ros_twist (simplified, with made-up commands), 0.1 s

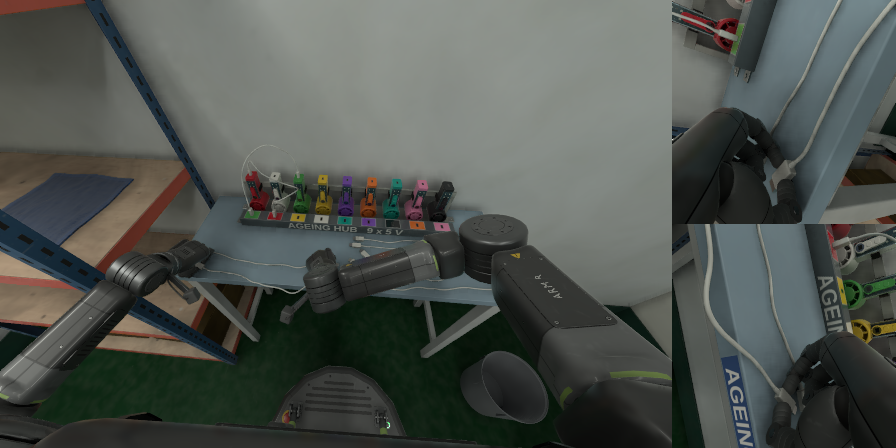R 397 44 -2, 24 -33 -91, 81 59 0, 2, tips 18 35 105, 18 58 107, 7 45 62, -10 43 56, -22 42 51. L 405 427 -2, 15 38 -91, -93 38 0, 4, tips 18 -34 106, 18 -61 107, 7 -45 63, -10 -42 56, -22 -42 51. Base. Camera 90 6 580, 65 4 -76, 5 -100 0

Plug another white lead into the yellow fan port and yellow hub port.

right_twist: {linear: {x: -0.003, y: -0.001, z: 0.006}, angular: {x: -0.56, y: -0.38, z: 0.00}}
right_gripper: {position: 0.004}
right_thumb: {thumb_x: 0.000, thumb_y: 0.000, thumb_z: 0.000}
right_index: {index_x: 0.000, index_y: 0.015, index_z: -0.004}
right_middle: {middle_x: 0.000, middle_y: 0.000, middle_z: 0.000}
right_ring: {ring_x: 0.000, ring_y: 0.000, ring_z: 0.000}
right_little: {little_x: 0.000, little_y: 0.000, little_z: 0.000}
left_twist: {linear: {x: -0.002, y: -0.001, z: 0.005}, angular: {x: 0.63, y: -0.24, z: -0.03}}
left_gripper: {position: 0.007}
left_thumb: {thumb_x: 0.000, thumb_y: 0.000, thumb_z: 0.000}
left_index: {index_x: 0.000, index_y: -0.012, index_z: 0.000}
left_middle: {middle_x: 0.000, middle_y: 0.000, middle_z: 0.000}
left_ring: {ring_x: 0.000, ring_y: 0.000, ring_z: 0.000}
left_little: {little_x: 0.000, little_y: 0.000, little_z: 0.000}
cmd_vel: {linear: {x: 0.000, y: 0.000}, angular: {z: 0.00}}
